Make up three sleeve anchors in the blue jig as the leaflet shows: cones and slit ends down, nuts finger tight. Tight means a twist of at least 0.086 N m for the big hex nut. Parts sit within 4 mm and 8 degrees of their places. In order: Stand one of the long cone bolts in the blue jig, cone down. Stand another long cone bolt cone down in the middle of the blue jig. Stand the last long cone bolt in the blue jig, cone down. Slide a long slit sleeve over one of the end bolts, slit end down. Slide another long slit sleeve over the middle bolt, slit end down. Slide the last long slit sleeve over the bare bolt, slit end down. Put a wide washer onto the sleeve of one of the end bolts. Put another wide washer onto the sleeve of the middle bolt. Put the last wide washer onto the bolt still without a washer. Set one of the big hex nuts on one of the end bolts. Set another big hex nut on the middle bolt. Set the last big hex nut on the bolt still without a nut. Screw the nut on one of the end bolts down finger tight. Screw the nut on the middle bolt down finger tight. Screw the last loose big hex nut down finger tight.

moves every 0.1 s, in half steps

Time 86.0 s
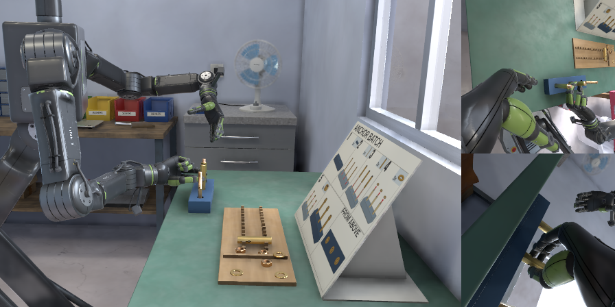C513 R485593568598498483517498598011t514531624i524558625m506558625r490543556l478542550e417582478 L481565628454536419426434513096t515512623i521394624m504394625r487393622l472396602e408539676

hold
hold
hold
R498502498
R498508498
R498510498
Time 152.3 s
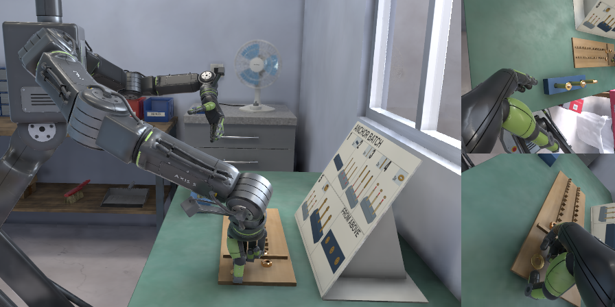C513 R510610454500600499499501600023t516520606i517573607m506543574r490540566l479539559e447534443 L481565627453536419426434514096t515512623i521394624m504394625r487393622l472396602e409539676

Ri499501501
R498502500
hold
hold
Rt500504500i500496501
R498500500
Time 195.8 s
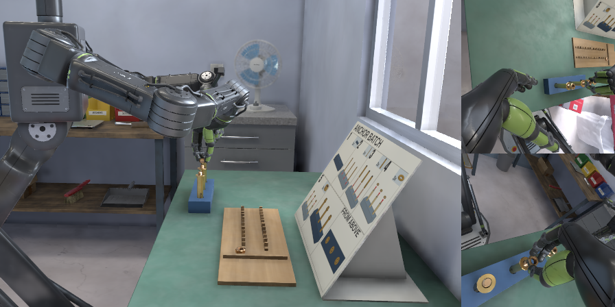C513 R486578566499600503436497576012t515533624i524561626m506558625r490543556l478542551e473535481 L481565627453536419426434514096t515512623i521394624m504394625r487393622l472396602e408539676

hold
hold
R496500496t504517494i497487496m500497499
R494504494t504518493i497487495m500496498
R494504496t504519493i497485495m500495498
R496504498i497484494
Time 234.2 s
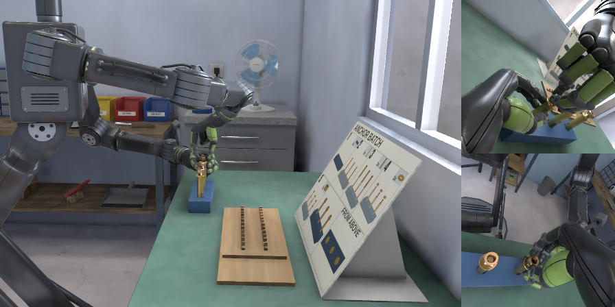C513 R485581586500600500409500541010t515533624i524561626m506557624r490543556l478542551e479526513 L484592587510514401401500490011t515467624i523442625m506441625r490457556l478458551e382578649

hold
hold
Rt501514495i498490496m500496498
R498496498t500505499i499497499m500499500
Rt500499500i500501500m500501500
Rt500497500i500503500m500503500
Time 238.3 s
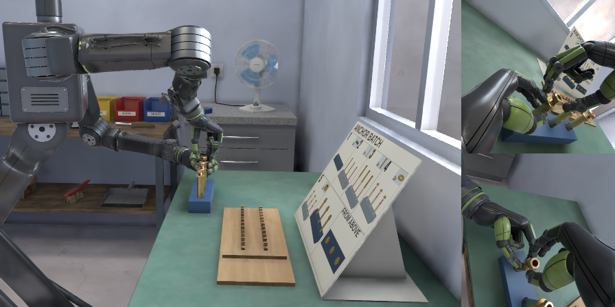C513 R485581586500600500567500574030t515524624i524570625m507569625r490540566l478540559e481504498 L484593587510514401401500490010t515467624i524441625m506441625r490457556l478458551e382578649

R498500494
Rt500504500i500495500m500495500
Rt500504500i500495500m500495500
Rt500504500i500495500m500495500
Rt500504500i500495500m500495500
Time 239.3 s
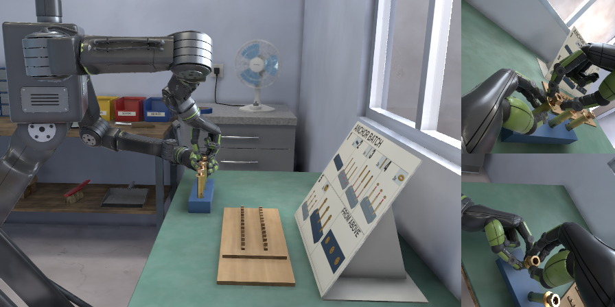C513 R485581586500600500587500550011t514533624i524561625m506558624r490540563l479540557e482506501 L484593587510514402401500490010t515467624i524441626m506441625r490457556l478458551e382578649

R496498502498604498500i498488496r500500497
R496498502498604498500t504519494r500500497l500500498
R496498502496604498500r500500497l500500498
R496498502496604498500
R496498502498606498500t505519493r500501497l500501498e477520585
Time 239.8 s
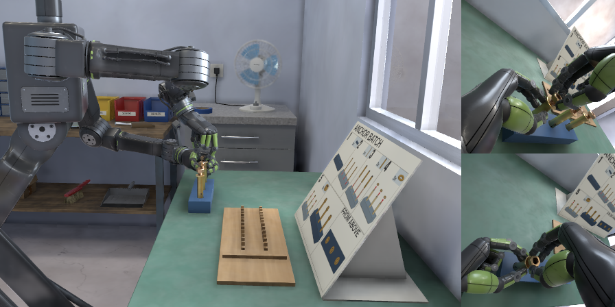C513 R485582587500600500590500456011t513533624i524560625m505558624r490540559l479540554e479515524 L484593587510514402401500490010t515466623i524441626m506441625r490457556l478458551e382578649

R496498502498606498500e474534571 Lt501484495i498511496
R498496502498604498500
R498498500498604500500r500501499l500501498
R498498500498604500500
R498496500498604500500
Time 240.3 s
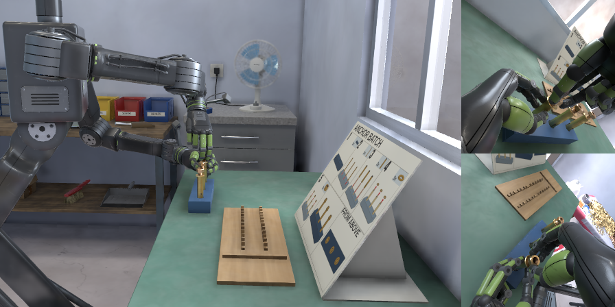C513 R485582587500600500514500401011t514534623i524561626m505558625r490541557l478542551e473521539 L484593587510514402401500489010t515467624i525441625m506441624r490457556l478458551e382578649

R500496500498606498500t505518494i497487495r499501499
R502496500498604498500
R500496498500604500500
R500496496500602500500
R500498494498604498500
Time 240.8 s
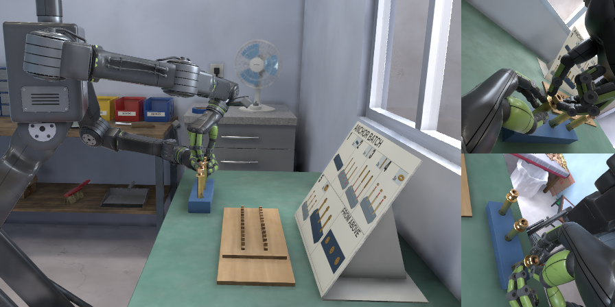C513 R486582587500600500426500433011t516534624i524562626m505558624r490542556l478542551e471522542 L484593587510514402401500489010t515467624i525441625m506441624r490457556l478458551e382578649

R500498496498602498500
R500498494498602498500
R500498494498604500500
R498498494498604500500e525514397
R498498494498580500500i497485495m500494498r500501500
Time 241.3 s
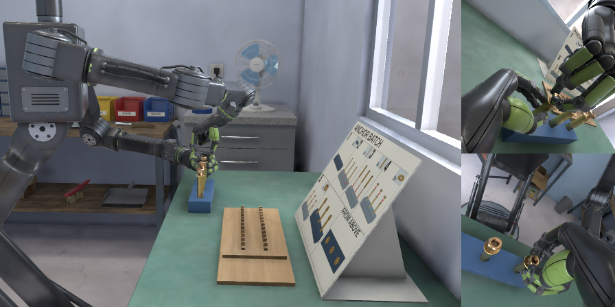C513 R486582586500600500402500522011t516534624i524561626m505557624r490542556l478542551e478527521 L484593587510514402401500490010t516466624i525441625m506441624r490457556l478458551e382578649

R498496496500540500500 Lt502484495i497511496m500505499
hold
hold
hold
Rt502518493i498485494
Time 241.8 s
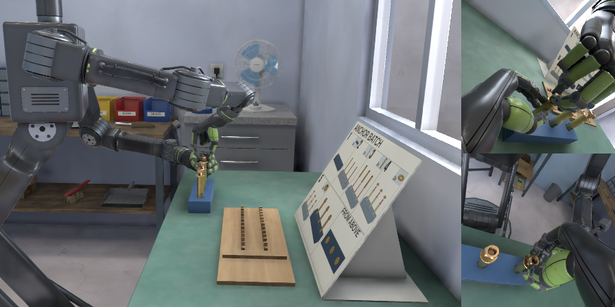C513 R486582586500600500405500532011t516533624i523561626m505557625r490543556l478542551e479527516 L484593587510514402401500490010t516466624i524441625m507441625r490457556l478458551e382578649

Rt501511497i499491497m500497499
Rt500502500i500498500m500499500
R498496498t500498500i500502500m500502500
Rt500497500i499504500m500504500
R498498498500484500500t500493500i500508500m500510500r500499501l500499501
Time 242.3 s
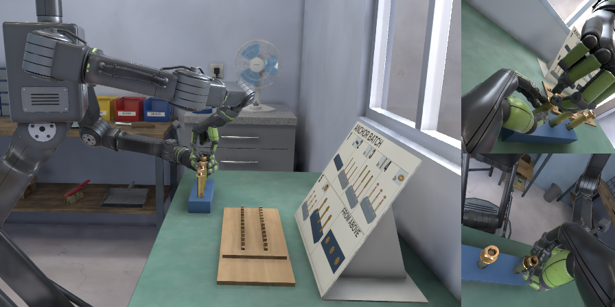C513 R486581586500600500405500530017t516530624i523565626m505560625r490543556l478542551e479527516 L484593587510514402401500490010t516466624i524441625m507441625r490457556l478458551e382578649

R498498498502446500500t500492500i500507500m500510501r500500503l500500503 Lm499506497
R498498500502412500500t499496500i500504499r500499504l500499504
R498496502502398500500i500500499m501503500r500497505l501498506
R498496502502396500500r500497504l501498504
R498496498502398500500r500498503l500500502
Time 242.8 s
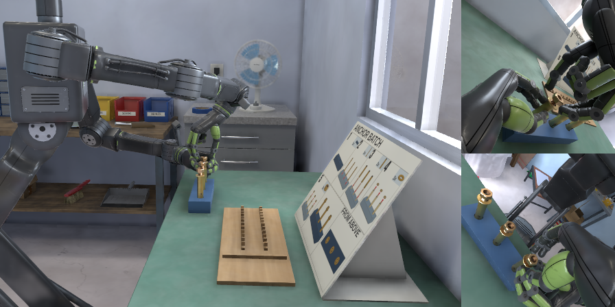C513 R486581587500600501413500450030t515524624i523569625m506569625r490539563l478540558e474523536 L484593587510514401401500490009t516466624i524441625m506442624r490457556l478458551e382578649

R496498496502398500500r500500502l500500502
R496498498502398500500r500500502
R498498500502398500500
R498498498500398500500r500501501l501499501
R496498496500398500500r500501501e508484490
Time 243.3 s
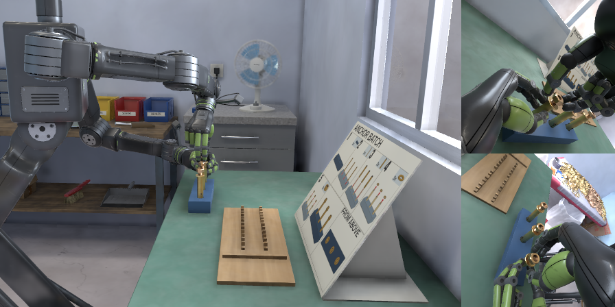C513 R485581587500600500492500400030t515524624i523569625m506569625r490540565l479539560e471518543 L484593587510514402401500490009t516466624i524441625m506442624r490457556l478458551e382578649

R496498496502398502500e513498478
R498498496502398502500e517500465
R498500496502400502500e519506455
R498500496502400500500 Lt500484495m500505499
R498498498504398500500e522460449
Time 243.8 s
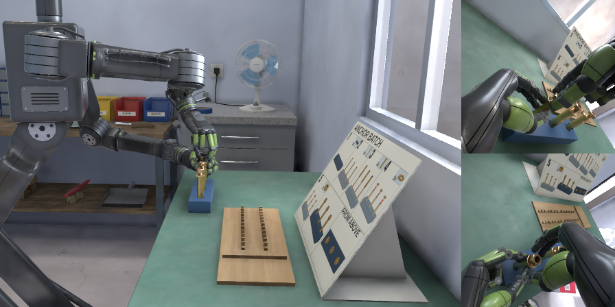C513 R485581587500600500577500436030t515524624i523569625m506569625r490540566l479539560e476517532 L484593587510514402401500490009t516466624i524441625m506442625r490457556l478458551e382578649

R500496496502398500500
R500498494502400502500e520468429
R500500494502400502500
R500500496502400502500
R500498496502400502500
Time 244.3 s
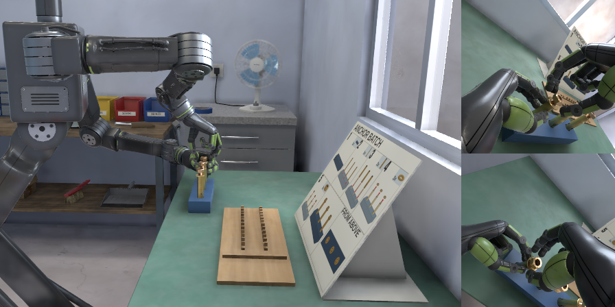C513 R484581586500600499597500526030t515524624i523569625m506569625r490540566l479539560e481507514 L484593587510514402401500490009t516466624i524442625m507442625r490457556l478458551e382578649

R502498496502398502500
R502498496504414502500 Li499507498m499507497
R502496496504454500500 Lt500497499i500502500m500503499r500500501l501500501
R502498498502486500500 Lt499500500i500500501m500502499r500501502l501501502
Lr500502503l501501503
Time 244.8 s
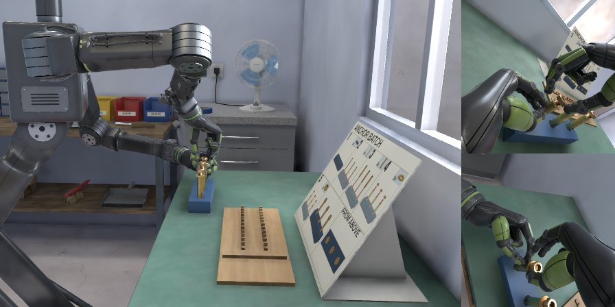C513 R485581586501600500572500570030t515524624i523569625m506569625r490540566l479539560e481503500 L484593587511514402401500489000t516460622i523447625m506444625r490458558l478459552e382578649

R500498498 Lr500501503
Lt500499500i500502499m500503499l500501502
Lr500500502
R500498496 Ll500501501
hold
hold
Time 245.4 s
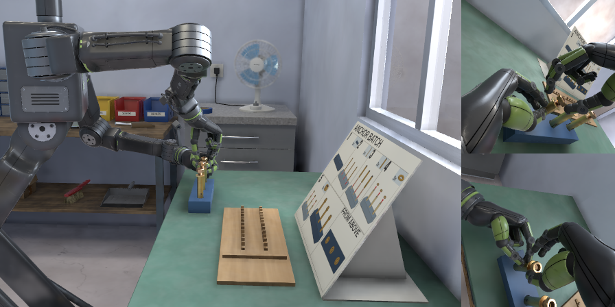C513 R485581586500600500572500569030t515524624i523569625m506569625r490540566l479539560e481503500 L484593587511514402401500489000t516460623i523447624m507444624r490458561l478460555e382578649

R500498486i500497500m500497500
R499498476i500496500m500495500
R497498480i500496500m500495500
Ri500496500m500495500
Ri500496500m500495500
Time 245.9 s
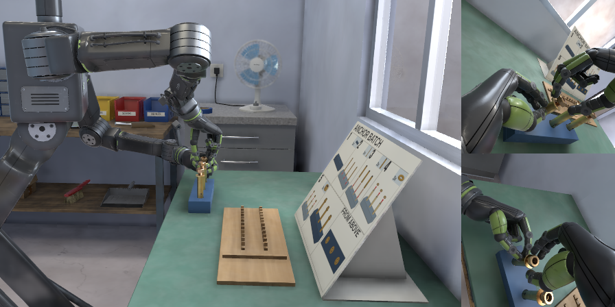C513 R485581583500600500572500569025t515524624i523565625m506563625r490540566l479539560e481503496 L484593587511514402401500489000t516460623i523448624m507444624r490458561l478460555e382578649

Ri500495500m500495500
Ri500501500m500495500
Rm500495500
Rt500503500i500498500m500499500
Rt501508499i500494499m500497498r500500499l500500498
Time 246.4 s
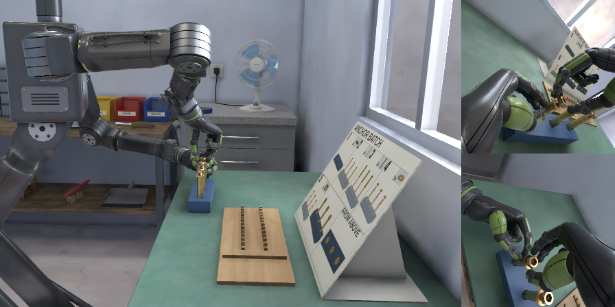C513 R485581583500600500572500569020t515525624i524563626m506558626r490540566l479539560e481503497 L484593587510514402401500489000t516460623i523448624m507445624r490458561l478460555e382578649

Rt501514497i499491498m499495497r500500497
Rt501516495i499491497m499493496l501500497
Rt500509498i499494498m500497499r500500497 Lm499502499l501500501
Rt502509498i499491498m500498500r500500497l501501497 L498496492t500502500i500496501m500498500r500501501
Rt502509498i498491498r500500497 L498494490t500509501i501489501m500492501r500500502l500500502
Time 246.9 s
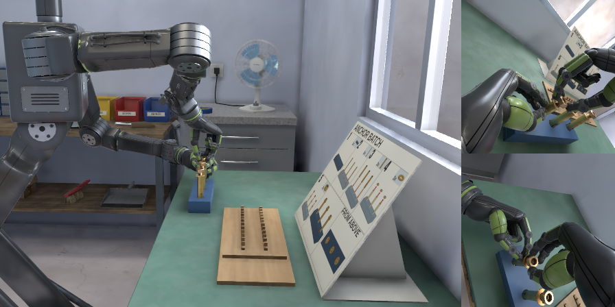C513 R485581583500600500572500569012t514530624i524561625m506555624r490540562l479539556e481503497 L484593587510514402401500489000t516461623i523447624m506444624r490459561l479460556e382578649

Rt502510497r500500497l500500498 Lt499513501i501485501m500488501r500500502l500500504
Rt502511497m500498499r500501497l500500498 L500494494t500513502i500488501m500490501r500500502
R498498502l500500498 Lr500500502
R498498506i498491497r500501498l500501498 Lt500503500
R498498508t503512497r500501498 Lr500501501
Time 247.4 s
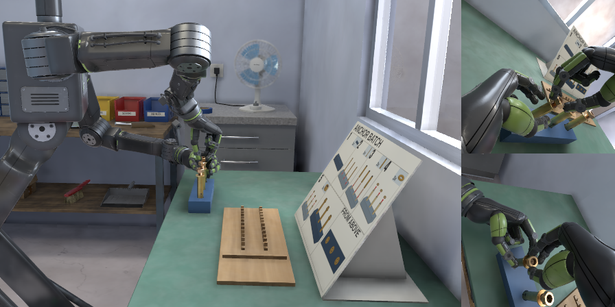C513 R485581583500600500572500569012t514530624i524560626m506554624r490541558l479540553e481503497 L484592586510514402401500490028t515475625i524432626m506432626r490459565l479461560e382578649

R498500510m500498499l500501499 Lr500501501
R498500510t503514496i499489496m500496499r499501499l500501499 Lr500501501
R496498508r499502499
Rt503514496i498488496
Rt503515496i497488496
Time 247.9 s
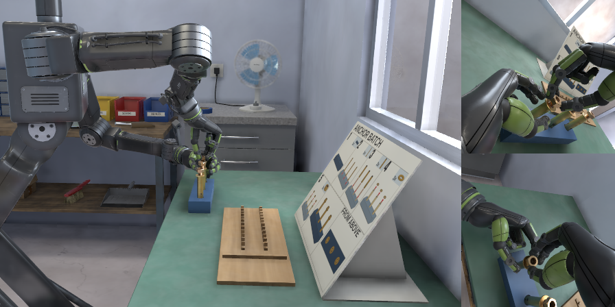C513 R484581586500600500572500569010t515531624i525560626m506553624r490543556l478541551e481503500 L484592586510514402401500490028t515475624i523432626m506432626r490460566l479461560e382578649

hold
hold
Rt502511497i498490497 Lt500496501i500506500m500506500
Rt501504499i500497499m500499500
Rt500499500i500501500m500501500 Lt500495500i500507500m500506500
Rt500497500i500503500m500503500 Lt500494500i500507500m500506500
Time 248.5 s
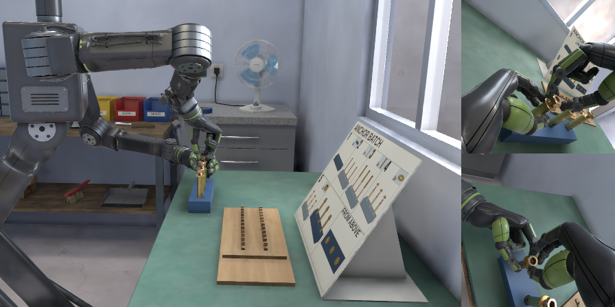C513 R484581586500600500572500569012t515530624i524561626m506554625r490543556l478541551e481503500 L484592586510514402401500490018t515471625i524438626m506438626r490460566l479461560e382578649

Rt500495500i500505500m500505500 Lt500494500i500507500m500506500
Rt500491500i500510499m500516500r500498504l500499501 Lt500500499i500507499m500503499
Rt500495500i500507499m500513500r500499504l501498505 Lt500493498i499503498m500503498
Rt500499500i499503499r500498507l500499504 Lt501485495i499505497m499505497r500499498l500500498
Rm500502501r500500504 Lt502478493i498507497m499508496r500500497
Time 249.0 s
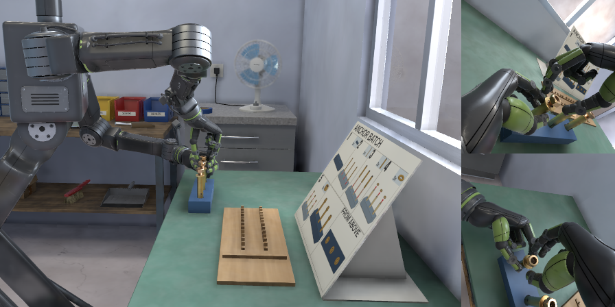C513 R484581586500600500572500569031t514523624i524570625m506569625r490541561l478540555e481503500 L484592586510514402401500490013t515470625i524442625m506441625r490460565l479460559e382578649

Rr500501503l500500502 Li498509497r500500497l501500497
Rr500500502 Lm500509496r500500497
Rr500500502l501500502 Lr500500497l501499498
Lr500500497l500500498
Rr500499501l500500502
Rr500499501 Lr500499497l500500498
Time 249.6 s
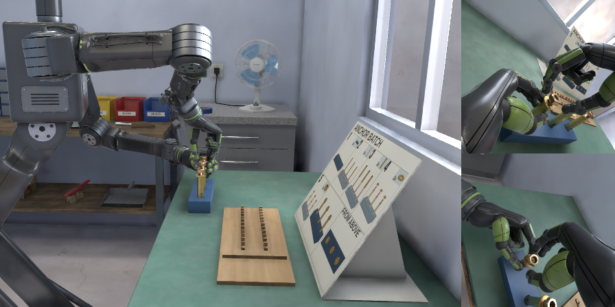C513 R484581586500600500572500569030t515524624i523570625m506569625r490541565l478540558e481503500 L484592586510514402401500490011t515468624i523442625m507441625r490460560l479460555e382578649

Rl500500501
Rl501499501 Lr500499498l500499498
L498500498
L498504498r499499498l500499498
hold
hold
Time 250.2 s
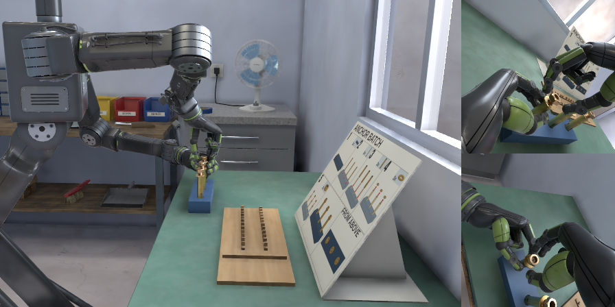C513 R484581586500600500572500569030t515524624i523570625m506569625r490540566l479539560e481503500 L484593586510514401401500490011t516468624i523442626m507441625r490458556l478459551e382578648

hold
hold
R500498500
hold
R498498500
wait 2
R498498502500500502500t500504501i500497501m500495500
R498498504
Rt500504500i500495500m500495500
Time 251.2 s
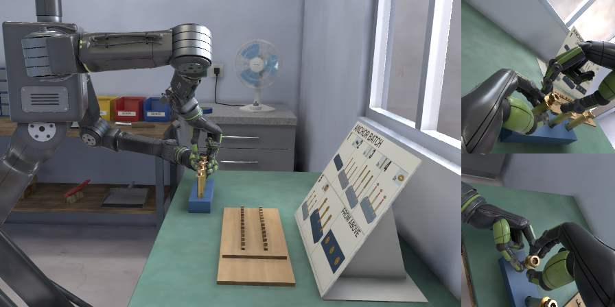C513 R484581587499600500572500569025t515527625i523568626m506566626r490540566l479539560e481503500 L484593586510514401401500490011t516468624i523442626m507441625r490458556l478459551e382578648

Rt500506500i500493500m500495500
Rm500495500
Rt500505500i500494500m500494500
Rt500502499i500498499m500499499
R498500500500508500500t501510497i499495498m500497498r500500499l500500499
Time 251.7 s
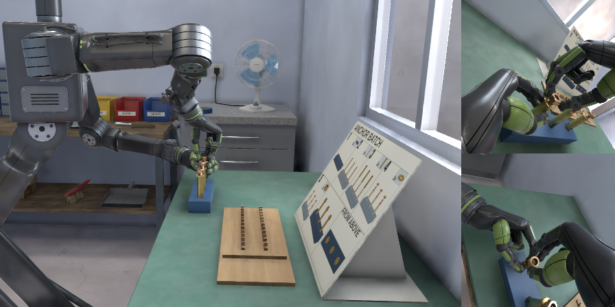C513 R484581587499600500572500569015t515530625i524561626m506560626r490540566l479539560e481503501 L484593586510514401401500490011t516468624i523442626m507441625r490458556l478459551e382578648

R498500500498544500500t502518494i499491497m500494497r500500497l501500497
R498500500498582498500t502522492i498488496m500491496
R496500500498600498500r500500497l501501497
R496498500496604498500t504520493i498488496m499491496r500500497l501500497
R496498500496606498500t505520493l500500498
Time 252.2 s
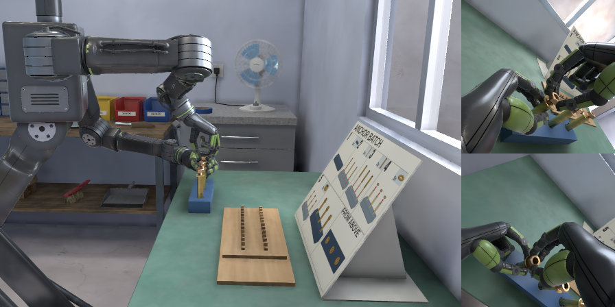C513 R485582587499600500600501506011t513534624i524561626m506559625r490540562l479539555e481509516 L484593586510514401401500490011t516468624i523442626m507441625r490458556l478459551e382578648

R496498500496606498500r500500497l500500498
R496498500496604498500
R498498502496604498500m500493497r500501497l500501498e474554565
R498498500496604498500
R498498498496606500500
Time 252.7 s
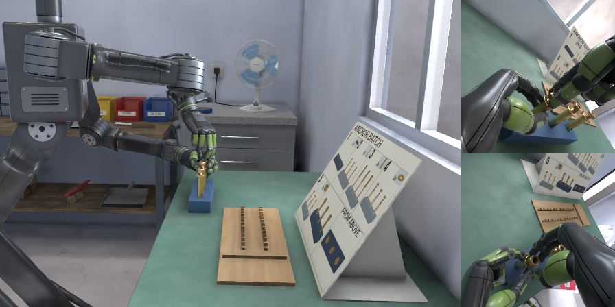C513 R485582588500600500561500421010t514534624i525561626m505558624r490541558l479540552e475521534 L484593587510514401401500490011t516468624i523442626m507441625r490458556l478459551e382578649

R498498498498604500500t505520493r500501499l500501499
R498498498498602498500
R500496498498604498500 Lt500482494r500499500
R502496498498602498500i497487495r500501499l500501499
R502498496498602500500
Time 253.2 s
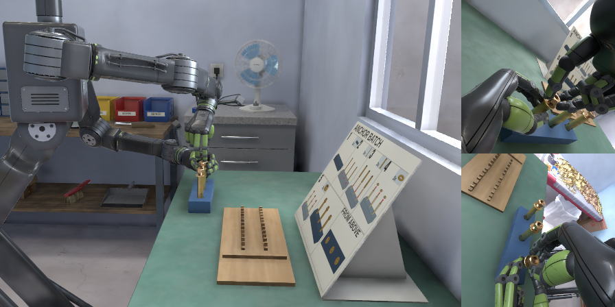C513 R485582588500600500468500405010t514534624i525561626m505558625r490542557l478541551e470520544 L484593586510514401401500490011t516468624i523442626m507441625r490458556l478459551e382578649

R500498496498602500500
R500498494498604498500
R502498494498604498500
R500498494498604498500e532508433
R500498494496604498500
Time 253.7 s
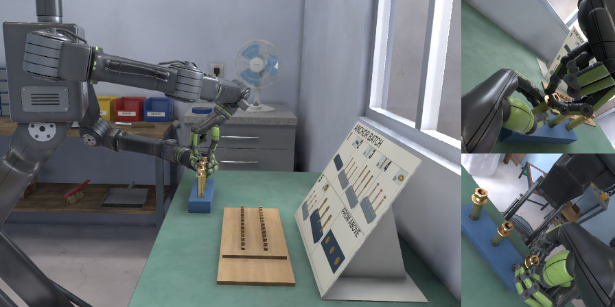C513 R486582587500600500404500474010t514534624i524561626m505558624r490542556l478542551e474524534 L484593586510514401401500490011t516468624i523442626m507441625r490457556l478459551e382578649

R498498494498602498500
R498498494498596500500
R498498496500560500500
R496498496502522500500
hold
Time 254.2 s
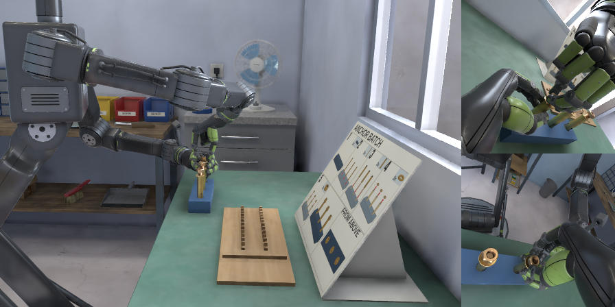C513 R486582587499600500408500538010t514534624i524561626m505558624r490542556l478542551e479527514 L484593586510514401401500490011t516468624i523442626m507441625r490457556l478459551e382578649

hold
R498496498t504515495i498489496m500495498r500501500
Rt501505499i499496499m500498500
R498496498t500499500i500501500m500501500r500499500
R498496498500492500500t500497500i500503500m500503500r500499500
R498496500500456500500t500496500i500505500m500505500
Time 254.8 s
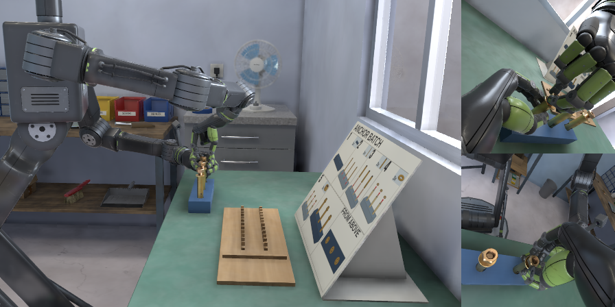C513 R485582587499600500407499536015t514531624i524563626m505560625r490542556l478542551e479526515 L484593586510514401401500490011t516468624i523442626m507441625r490457556l478459551e382578649

R500498500502418500500t501492500i499508500m500510500r500499504l501498504
R498498502504400502500i499505500m501511500l500499503
R496498502502396502500t501496500m501506500r500499507l500498505
R496496502502396500500m501501500l500499503 Lt499482494
R498496500502394500500r500500504l500500503
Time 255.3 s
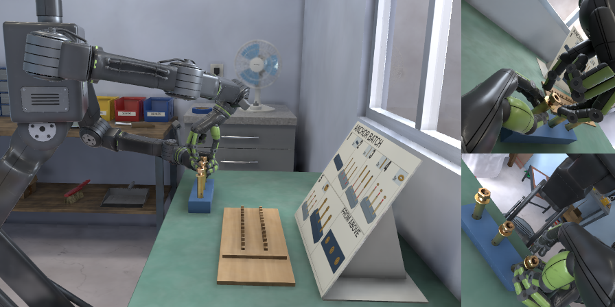C513 R485582587499600500413499451031t515524624i523570626m506570625r491540563l478539556e473523538 L484593586510514401401500490011t516468624i523442626m507441625r490457556l478459551e382578649

R498498498502394500500l501500502
R498498498502396500500r500500502
R496498498502396500500l500500501
R498498496502396500500l500500502e508484490
R498500496502396500500e513496476
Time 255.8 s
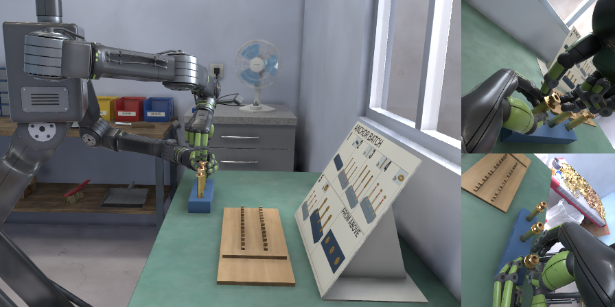C513 R485582588500600500492500400031t515524624i523570626m507570625r491540566l478540559e471518543 L484593586510514401401500490011t515468624i523442626m507441625r490457556l478459551e382578649

R498500496504396502500e517506467
R498498498502396502500e519504459
R498498498502396500500e521498453
R498500496504396500500
R498498496504398502500
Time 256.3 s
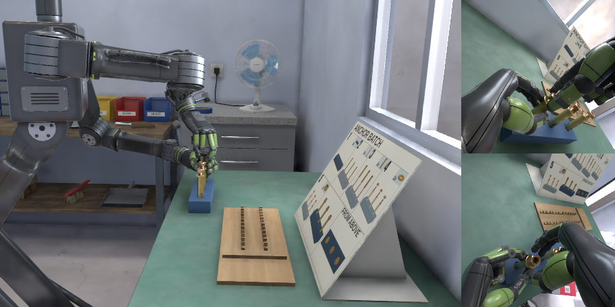C513 R485582588500600500579500439031t515524624i523570626m507570625r491540566l479539560e477516531 L484593586510514401401500490011t515468624i523442626m507441625r490457556l478459551e382578648

R498498494502398502500
R500498496502396502500e520474421
R500498496502396502500
R500500496502396502500
R502498496504396502500
